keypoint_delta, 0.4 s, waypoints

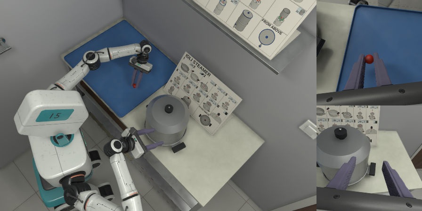R 68 1252 491, 70 57 42, 52 0 -86, 64. L -50 1474 912, -22 88 -41, -88 0 48, 20. Base. Camera 2394, 5 88 46, 100 -6 0

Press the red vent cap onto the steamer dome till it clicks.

R500500500 L539382415567500468537500505 B500500500
